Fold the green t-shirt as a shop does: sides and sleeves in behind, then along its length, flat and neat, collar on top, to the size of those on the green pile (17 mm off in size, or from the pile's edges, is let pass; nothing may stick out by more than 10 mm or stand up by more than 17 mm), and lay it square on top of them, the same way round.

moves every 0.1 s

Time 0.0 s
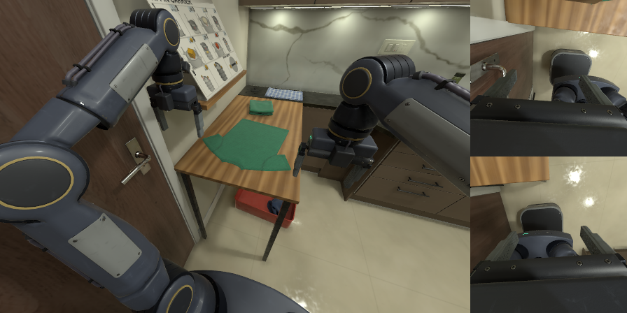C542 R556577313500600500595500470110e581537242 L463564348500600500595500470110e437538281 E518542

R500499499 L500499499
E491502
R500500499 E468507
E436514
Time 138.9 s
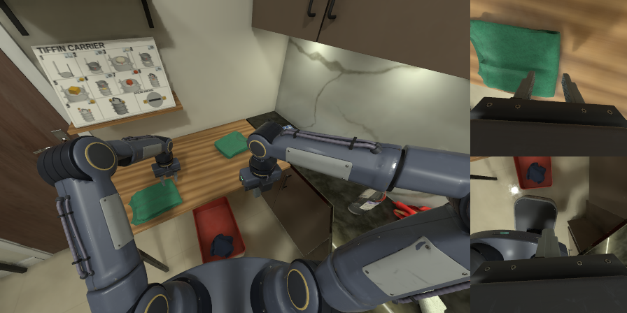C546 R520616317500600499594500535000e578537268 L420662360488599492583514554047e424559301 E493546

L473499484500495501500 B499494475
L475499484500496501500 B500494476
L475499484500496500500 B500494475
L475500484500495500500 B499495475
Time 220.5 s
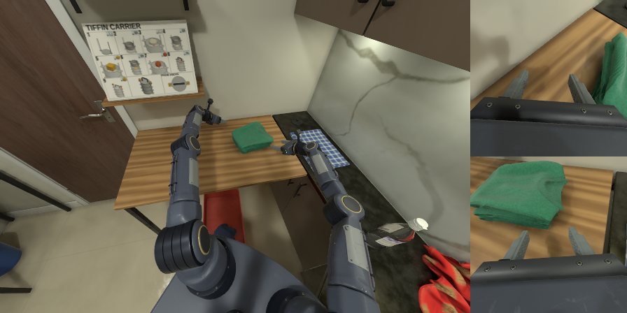C549 R566666418448550570580500560070e591628299 L479658469550562561578499437070e454610355 E529549

L501498497
L501498497
R500497495 L502497495500499500500
R500494490500501500500 L504495492498496500500
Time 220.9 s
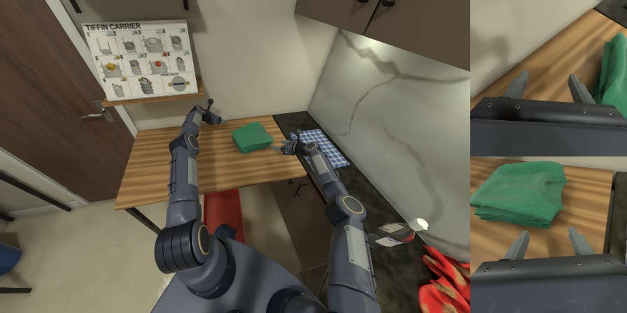C549 R566666418449550570580500559070e592628299 L480658468549562561579499438070e453608354 E529549

R500492485499502500497 L506491488497494500497
R499491482499503500500 L507491486496493500500
R497490482499502499500 L507492486495493501500
R497490481499502499500e521489487 L508492485494492501500
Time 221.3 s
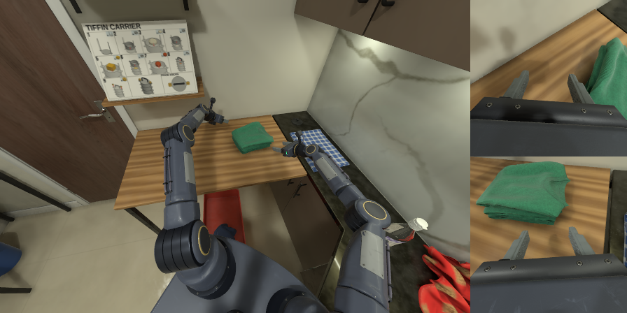C549 R565662411452552571583500556067e604624293 L483655463542567562585496447067e451594352 E529549

R497490480499503500500 L509492484493491500494
R496490479498503500495 L508492483493490500500
R495489479498503499492 L509492482493490501497
R494489479499503499500 L509493482493489501500
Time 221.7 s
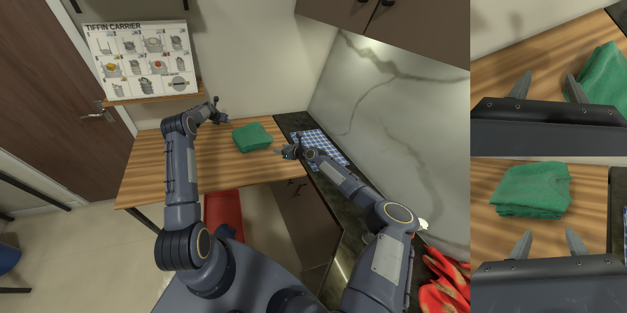C549 R563658402456554572585500552059e612615287 L486652456532573560592491461059e457581348 E529549

R494490480498503499497 L509494483493489500497
R494490479498503499500 L510495482492489500500
R493490480498503499497 L510496482492489501497
R492490481498503499500 L511496482492488501500
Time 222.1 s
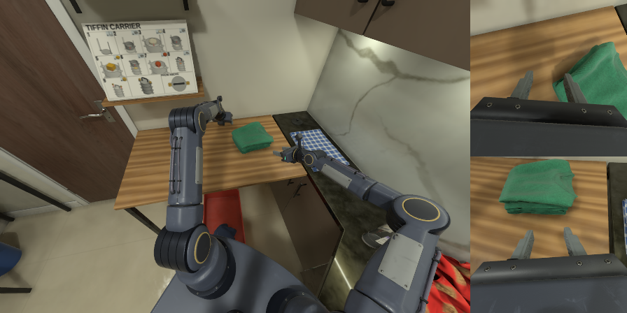C549 R560654394460556572588501548053e614599283 L490650449522580556597488479053e466572345 E529549

R490491482498504499500 L510498481492488500497
R490492482498504499500 L510499482492488500500
R489492483498503499494 L510500482492488501497
R489493485498503499500 L510501483492488501500
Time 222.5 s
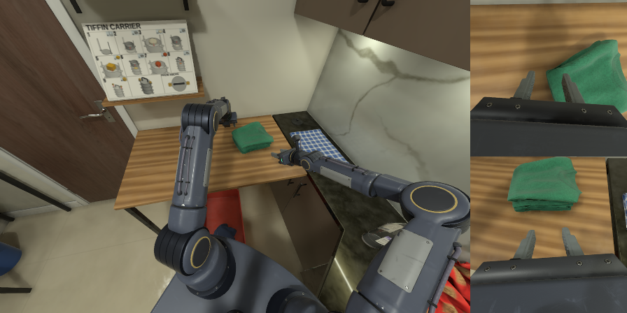C549 R555651387465559573590501543047e607581282 L495650442512586549599487498047e477568342 E529549

R489494486498504499500 L509502483492488500497
R489494487498504499500 L509503484493488500500
R488494488498503499495 L509503485493489501497
R489496489499503499500 L510504485493490501500
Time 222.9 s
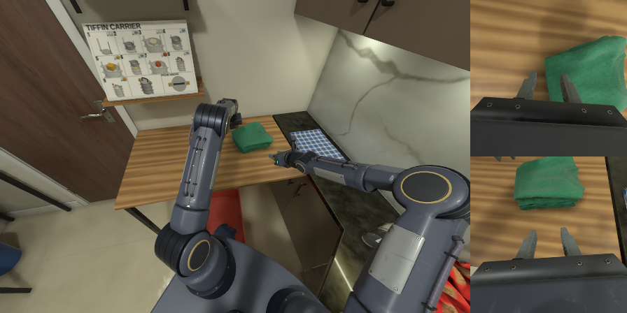C549 R551649382470561573593501538042e594566282 L498652435504591541598489517041e485567340 E529549

R489497490499503499500 L509505486493490500500
R488496492498503499500 L507505487494491500500
R489497493498503499496 L507505488494491500496
R490497493499503499500 L507505489494492501500
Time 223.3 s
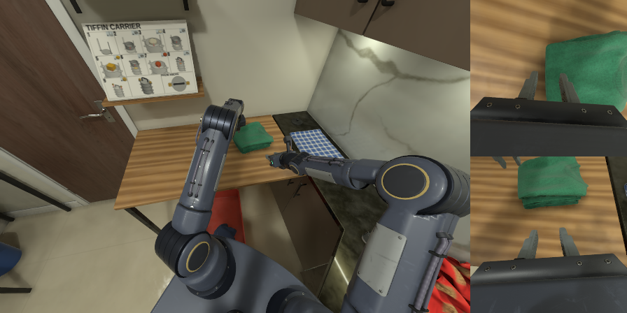C549 R546648379474563573594500533038e580558282 L502655430498595532594491532037e491569339 E529549

R491498494 L507505490495493500500
R492498495499502500500 L505504491496494500500
R495499496 L504504493497495500500
R497499498 L502504497
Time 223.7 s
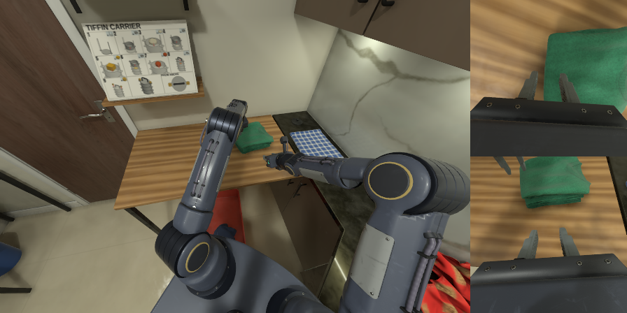C549 R543648378476564573595501531038e572555281 L504657428496596527591493540037e494571340 E529549

R500499499500500499500 L501505499
L500506499
L500506498
L500507498
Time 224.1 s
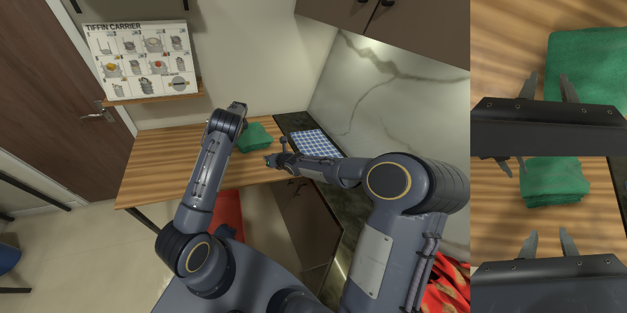C549 R543647378476564573595500531038e572555281 L504660428496596527591493540037e494572340 E529549

L500507499
L500507499
L500507499
L500507498
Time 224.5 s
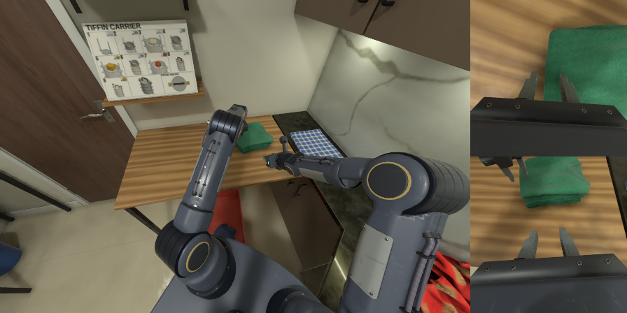C549 R543647378476564573595500531038e572555281 L504663428496596527591493540037e495574341 E529549

L500506498
L500505499
L500503499
hold
